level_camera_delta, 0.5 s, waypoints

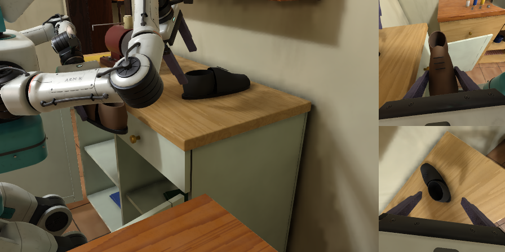R -4 248 1000, 38 84 39, -19 49 -85, 128. L -266 382 944, 48 67 -57, -76 0 -65, 81. Camera 1226, 0 41 91, 100 -1 0

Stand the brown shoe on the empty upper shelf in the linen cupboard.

R491498524519542521500 L457632531499513502491
